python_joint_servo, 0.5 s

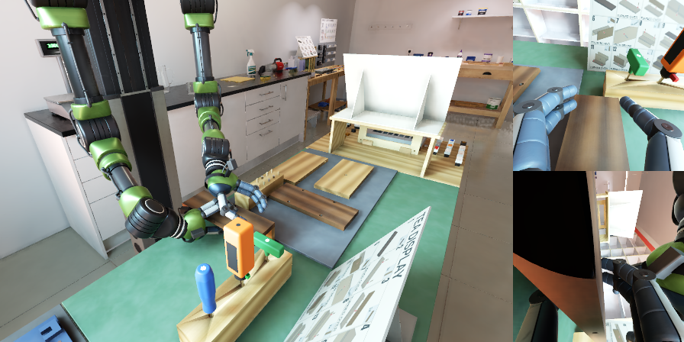R joints 12 -4 78 53 -73 -98, 478 -81 70, 35 94 1, -1 0 100, 8, tips 0 -16 142, 12 10 146, -12 9 147. L joints -40 1 86 13 -18 95, 571 -98 117, 89 -1 -46, -2 -100 0, 61, tips 0 40 146, 12 -39 146, -12 -39 147. Torso joints 727. Base. Camera 932 -538 534, -55 70 -46, 79 61 -1
right.servo_j([0.215, -0.075, 1.360, 0.920, -1.279, -1.716])
right.gripper.move(0.008)
right.move_thumb(0.000, -0.016, 0.142)
right.move_index(0.012, 0.010, 0.146)
right.move_middle(-0.012, 0.009, 0.147)
left.servo_j([-0.698, 0.011, 1.509, 0.219, -0.316, 1.652])
left.gripper.move(0.061)
left.move_thumb(0.000, 0.040, 0.146)
left.move_index(0.012, -0.039, 0.146)
left.move_middle(-0.012, -0.039, 0.147)
torso.move(0.727)
base.move(0.000, 0.000, 0.000)

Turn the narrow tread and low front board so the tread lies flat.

right.servo_j([0.206, -0.074, 1.356, 0.914, -1.277, -1.706])
right.gripper.move(0.000)
right.move_thumb(0.000, 0.016, 0.124)
right.move_index(0.012, -0.024, 0.123)
right.move_middle(-0.012, -0.029, 0.121)
left.servo_j([-0.633, 0.084, 1.539, 0.338, -0.647, 1.712])
left.move_index(0.012, -0.039, 0.147)
